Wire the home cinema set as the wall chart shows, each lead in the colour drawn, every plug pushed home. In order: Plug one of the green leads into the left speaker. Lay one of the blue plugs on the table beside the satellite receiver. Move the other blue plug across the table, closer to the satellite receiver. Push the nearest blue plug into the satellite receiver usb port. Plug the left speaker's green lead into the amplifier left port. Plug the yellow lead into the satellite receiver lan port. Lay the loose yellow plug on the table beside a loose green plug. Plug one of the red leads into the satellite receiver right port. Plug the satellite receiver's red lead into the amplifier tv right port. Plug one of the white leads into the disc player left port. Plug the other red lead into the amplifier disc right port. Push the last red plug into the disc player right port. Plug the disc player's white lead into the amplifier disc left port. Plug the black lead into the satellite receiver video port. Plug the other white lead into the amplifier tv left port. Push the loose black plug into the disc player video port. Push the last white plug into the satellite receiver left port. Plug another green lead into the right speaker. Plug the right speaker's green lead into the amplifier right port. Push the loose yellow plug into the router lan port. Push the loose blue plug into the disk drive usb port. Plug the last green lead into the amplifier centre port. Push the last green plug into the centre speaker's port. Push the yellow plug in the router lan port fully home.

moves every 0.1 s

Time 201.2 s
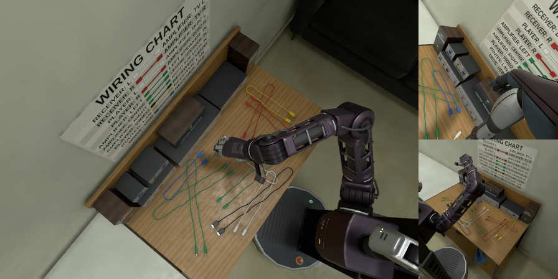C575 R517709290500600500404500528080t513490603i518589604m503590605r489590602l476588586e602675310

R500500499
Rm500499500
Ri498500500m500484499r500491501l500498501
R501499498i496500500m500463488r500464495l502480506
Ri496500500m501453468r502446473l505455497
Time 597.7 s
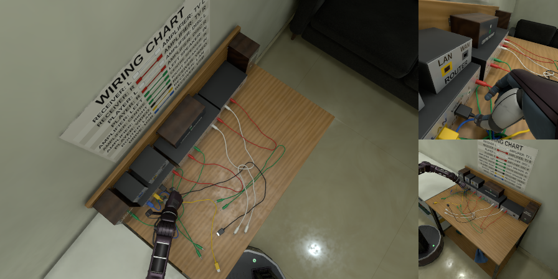C575 R456787264460586530560500580015t513520604i513558606m505536562r492534555l482533550e459729167

R524484482t500502500i500495499
R527482480t501513497i502485496m500500499r500500499l500500499
R527483480t500504499i500495499m499500500r499500500l501500500e501508480
R520487485t500499501i500504501m500500501l500500501e502509485
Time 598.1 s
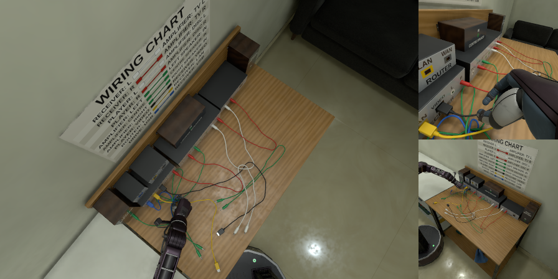C575 R466780256460586531560500580001t513528603i514547603m505536562r492534555l482533549e459731158

R509493492i499509502m500500501r500500501l500500501e502507493
hold
Rt500499500
hold
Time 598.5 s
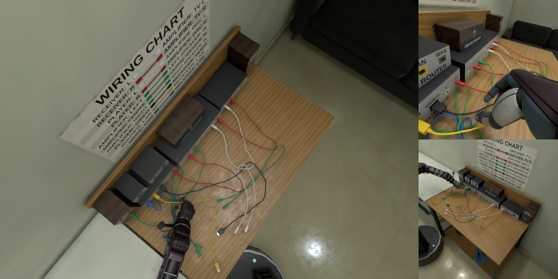C575 R468778254460586531560500580010t513523605i513555605m505536563r492534556l482533550e459733156

hold
hold
B497499502
B492497505
B486495509
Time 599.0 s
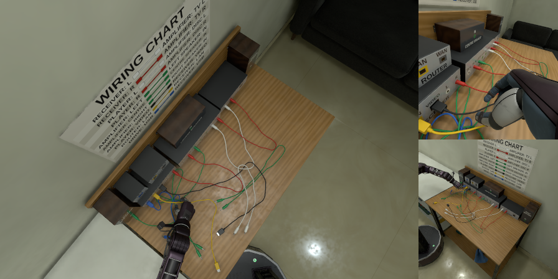C575 R468778254460587530560500580010t513523605i513555605m505536563r492534556l482533550e460733156

B480494512
B474492515
B470490519
B465488523
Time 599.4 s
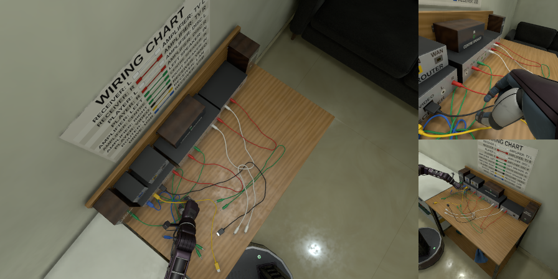C575 R473778255459586528556500583010t513523605i513555605m505536563r492534556l482533550e469733156

B460486525
B455484528
B451483531
B447482533
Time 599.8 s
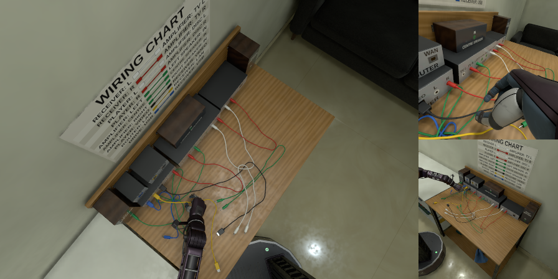C575 R480778257456586525549500587010t513523605i513555605m505536563r492534556l482533550e484733158

B444480535
B440478537
B438478539
B435477541
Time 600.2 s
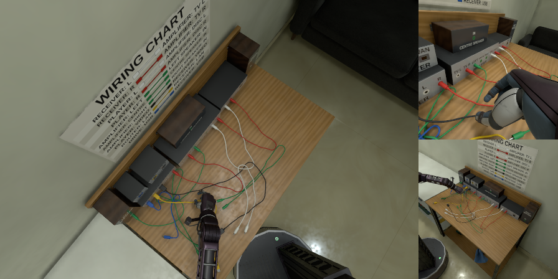C575 R489778260454586520539500592010t513523605i513555605m505536563r492534556l482533550e504733163

B434476542
B433476542
B432475543
B431475543
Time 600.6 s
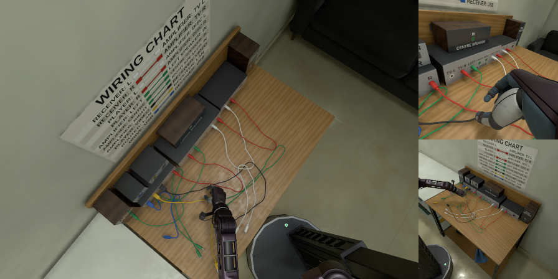C575 R499778265452586514526500596010t513523605i513555605m505536563r492534556l482533550e527733171

B432475543
B432476543
B433476542
B435476541
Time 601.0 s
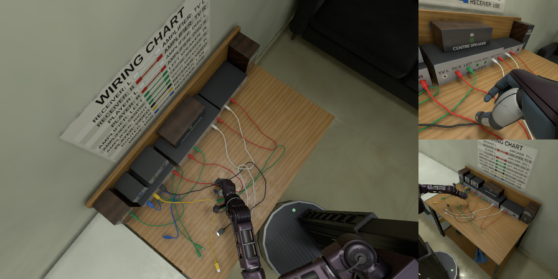C575 R508778272450586507513500599010t513523605i513555605m505536563r492534556l482533550e548733182

B437477540
B440479538
B442480537
B445480534
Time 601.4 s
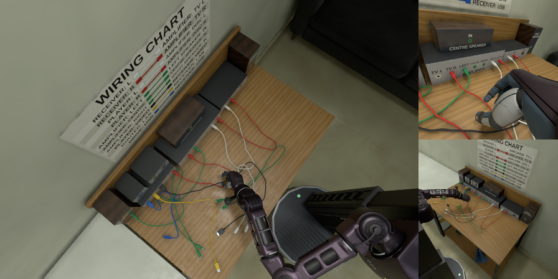C575 R515778279450586501502500600010t513523605i513555605m505536563r492534556l482533550e566733194

B449482532
B454484529
B458486526
B463487523
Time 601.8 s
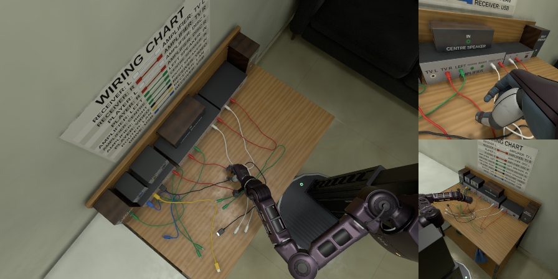C575 R520778285450586496493500600010t513523605i513555605m505536563r492534556l482533550e578733205

B468489521
B473491517
B478493513
B484495510
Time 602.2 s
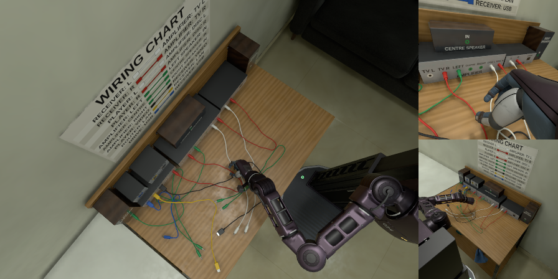C575 R523778289450586494487500599010t513523605i513555605m505536563r492534556l482533550e585733212

B490496507
B495498503
hold
hold
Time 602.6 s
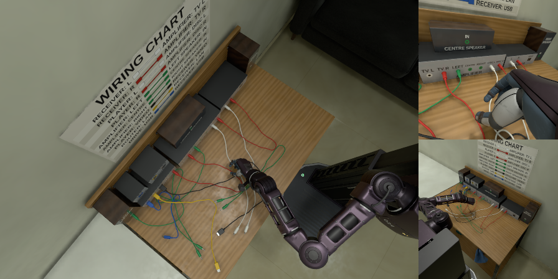C575 R524778289450586493486500599010t513523605i513555605m505536563r492534556l482533550e587733213

hold
hold
hold
Re505515502
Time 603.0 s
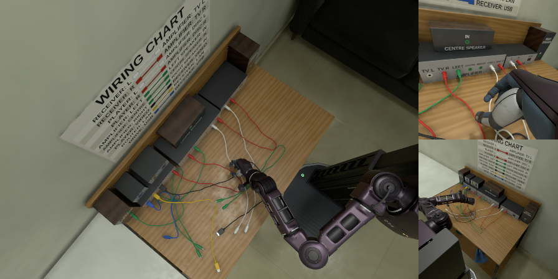C575 R524778289450586493486500599010t513523605i513555605m505536563r492534556l482533550e587733213

Re511534506
Re515544510
Re515545515
Re515544520
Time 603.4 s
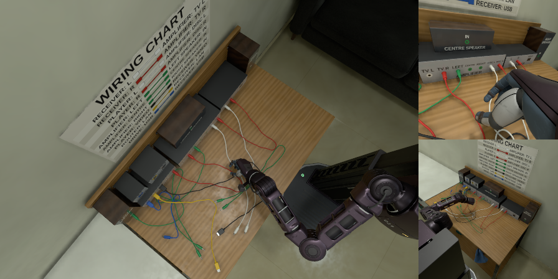C575 R524778289450587493486500599010t513523605i513556605m505536563r492534556l482533550e593749217

Re515542526
Re514539530
Re512537534
Re511534537
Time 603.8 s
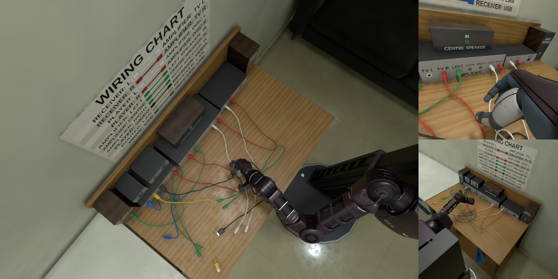C575 R524778289450587494486499599010t513523605i513556605m505536563r492534556l482533550e599766229

Re510529541
R502500496500498500500e509519529
R504502488500496500500e509508506
R506503478499493501500
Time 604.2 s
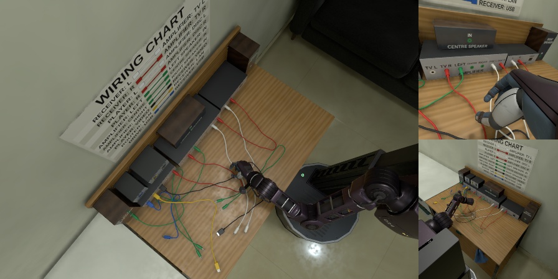C575 R525779286451587492482500598010t513523605i513556605m505536563r492534556l482533550e604775240

R508504469499489501500
R509506464500486500500
R509507462500483500500e524512505
R509507463500482500500e523514511
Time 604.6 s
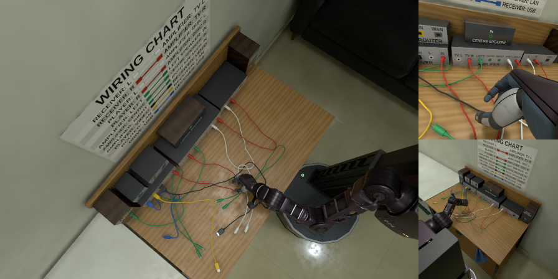C575 R528782270453586481461500592010t513523605i513556605m505536563r492534556l482533550e613778237

R509507464500482500500e521511509
R509507464500482500500e519508506
R509507464500482500500e517507507
R509506464499482500500e514507510
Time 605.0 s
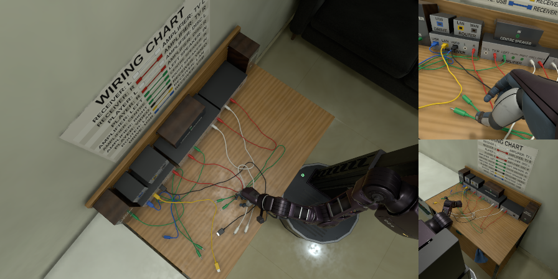C575 R532785254460587470438499579010t513523605i513556605m505536563r492534556l482533550e622782240

R509506463499482500500e512507512
R508508462500482500500e510507516
R508510461500483500500e507507520
R506512466499485500500e503506523
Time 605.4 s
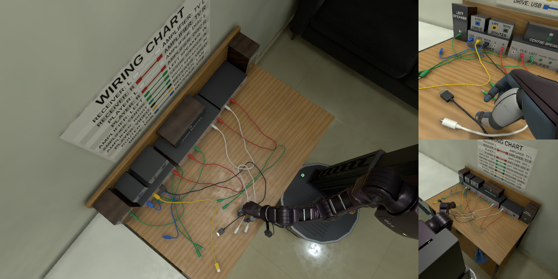C575 R536789237469587461420499561010t513523605i513556605m505536563r492534556l482533550e626785247

R501514476499489500500e499505522
R498513486500494500500e496503518
R499507494500497500500
hold
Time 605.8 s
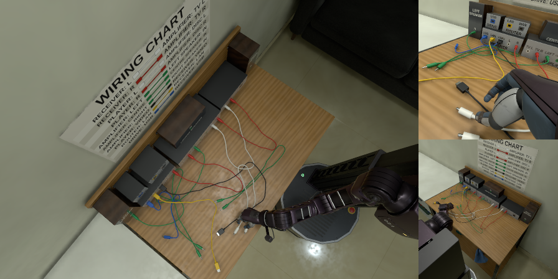C575 R535793231473587458416500553010t513523605i513556605m505536563r492534556l482533550e626787254

hold
hold
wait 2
R499500499
hold
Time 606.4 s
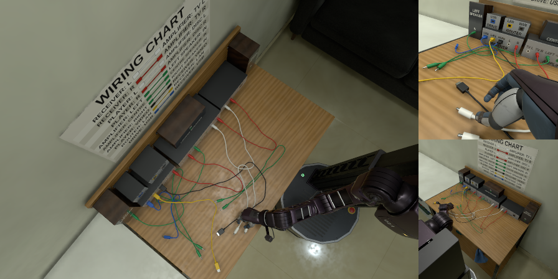C575 R535793231473587458416500554010t513523605i513556605m505536563r492534556l482533550e626787254

hold
hold
R496510494500502500500
R491520487e496499499
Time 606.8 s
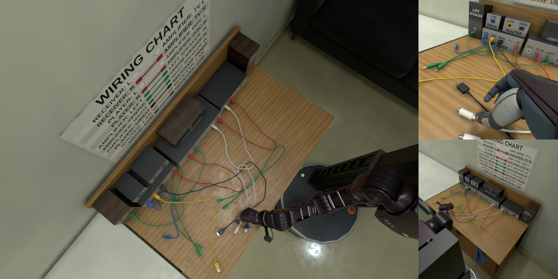C575 R534795231473587458416500554010t513523605i513556605m505536563r492534556l482533550e625787253

R490523486500502500500e493500505
R492521490e495500505
R496518495
R500514498
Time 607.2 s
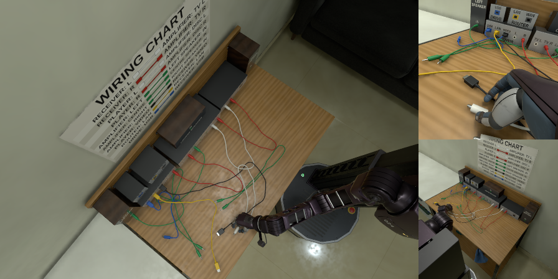C575 R530805226472587459417500556010t513523605i513556605m505536563r492534556l482533550e624786255

R501507499
R501502500500501500500
hold
hold
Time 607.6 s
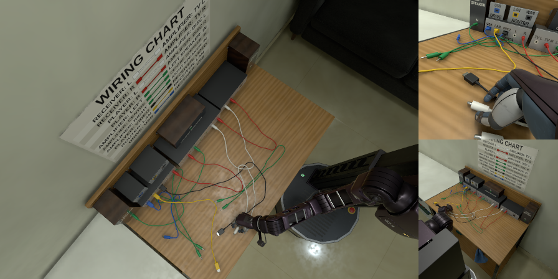C575 R530806226472587459418500557010t513523604i513555605m505536563r492534556l482533550e624787255

R501502499t499505500i500495500
hold
Ri500495500
Rt499506500i501494500
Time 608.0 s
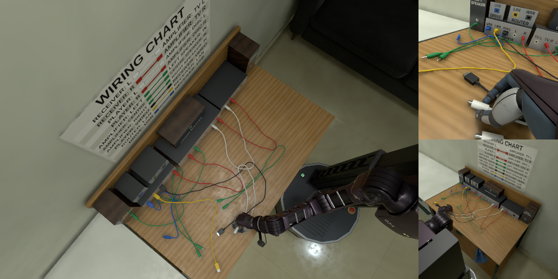C575 R531806226472586459418500557005t514526605i513551606m505536563r492534556l482533550e624787255

Ri501495500
hold
Rt499508497i501493497m500500499r500500499l500500499
Rt500514495i502488495m500500497r500500497l500500498
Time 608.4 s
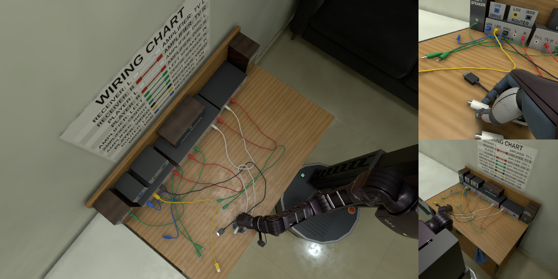C575 R531806226472586458418500557003t514526605i514548606m505536562r492534555l482533550e624787255

Rt501519493i503484493l501500498
R500499500i502485494m500500497l501500498
R500495500m500500497r500500498l501500498
R500490500t501515495i500486495r500500498
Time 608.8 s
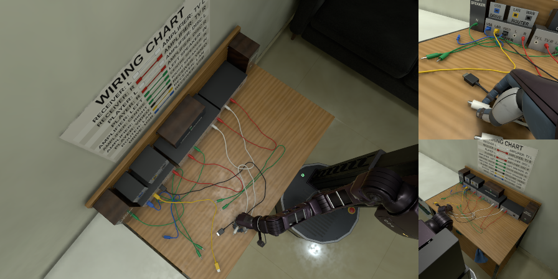C575 R530805226472587459418500557002t513528605i513548605m505537558r492534552l483533547e624787255

R501487499t501510497i502491497m500500497r500500498l500500498
R501486499t500508497i501492497r500500498l500500498
R501486500m500500497r500500498
R501491500t501509497l500501498
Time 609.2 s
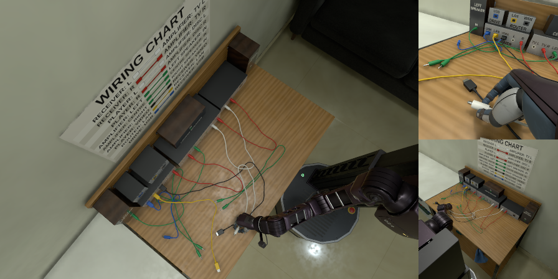C575 R530799226472587459418500557002t513527604i513548605m505537555r492534550l482533545e622786254

Rt501509498m500501498r500501499l500501499
hold
hold
R500491500
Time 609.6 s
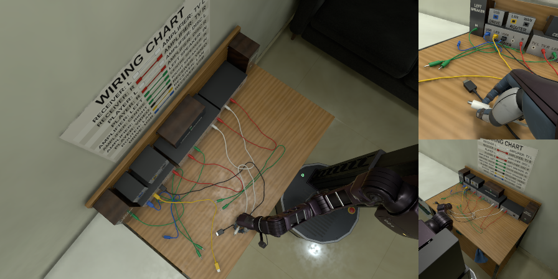C575 R530799226472587459418500557003t513527605i513549605m505538554r492535549l482534544e622786254

R500481500r499501499l500501499
R501471499e491496490
R500464499e497490464
R500463500e502481439
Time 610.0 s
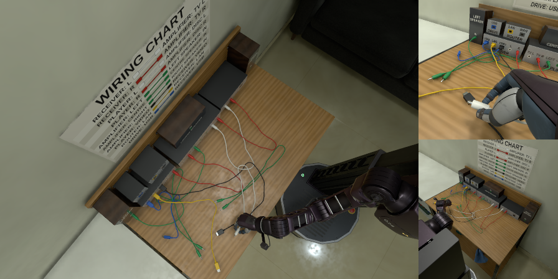C575 R530785226471586459418500557003t513527605i513549605m505538554r491535548l482535543e620784246

R502467499t502510497e503474436
R502481498t502512497i502490497e501481460
R501493499t502513496i502488496r500501499e500492486
Rt502511496i502490496m500500499e500499498
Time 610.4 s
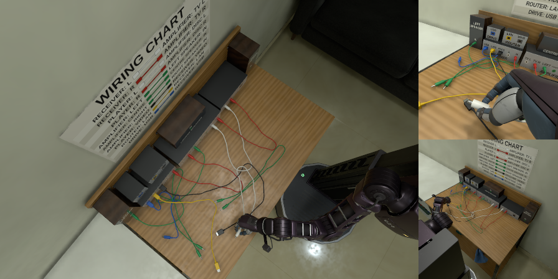C575 R530779226472587459418500557002t514528605i513549606m505538554r491536548l482535543e620777229

Rt501508498i501491497
hold
Rm500500501
R502500499
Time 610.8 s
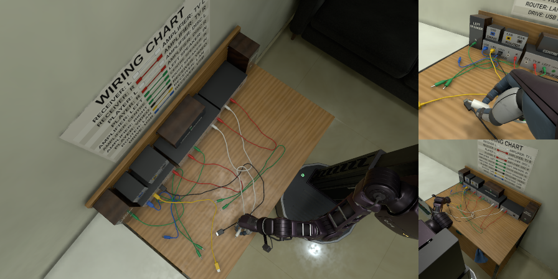C575 R530779226472587459418500557003t514528605i513549606m505538553r491536547l482535543e620777229

hold
hold
hold
hold
B506498496
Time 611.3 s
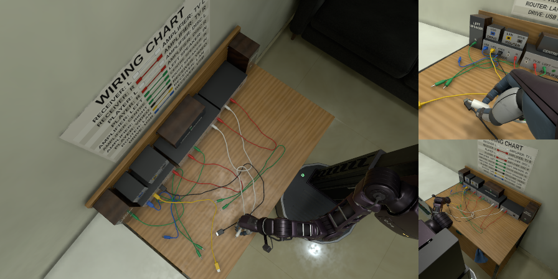C575 R530779226472587459418500557003t514528605i513549606m505538554r491536547l482535543e621777229

B517495490
B530492482
B541489476
B549487471
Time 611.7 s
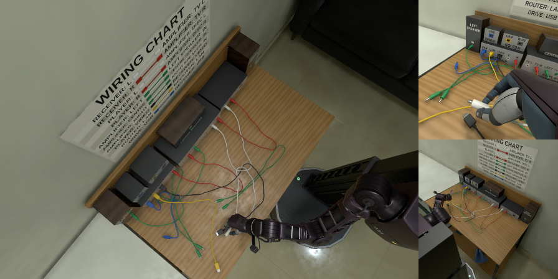C575 R517779226469587461421500562003t514528605i513549606m505538554r491536547l482535543e609777225

B555484467
B559483464
B561482463
B560483464
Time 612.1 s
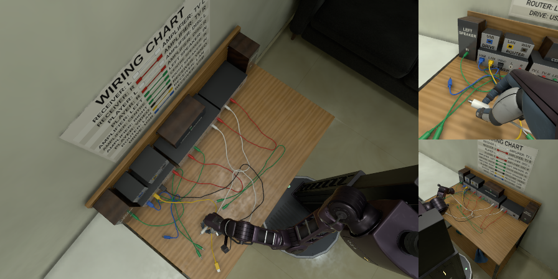C575 R492779229465587464428500570003t514528605i513549606m505538554r491536547l482535543e585777217

B555484467
B548486471
B540489477
B530492482
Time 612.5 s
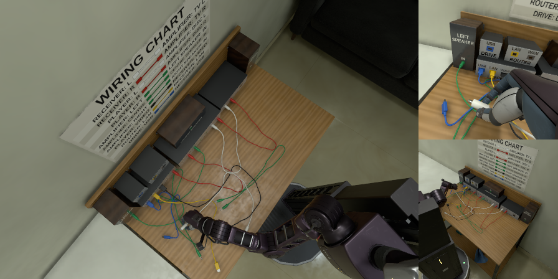C575 R474779232462587467434500575003t514528605i513549606m505538554r491536547l482535543e564777213

B518495489
hold
hold
hold
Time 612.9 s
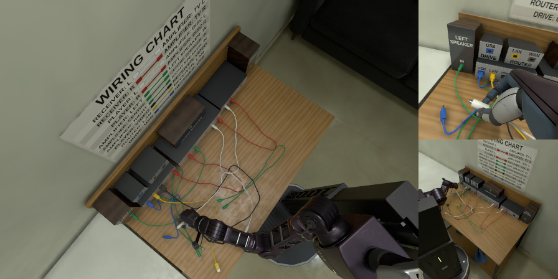C575 R472779233462587468435500576003t514528605i513549606m505538554r491536547l482535543e559777212

hold
hold
hold
hold
hold
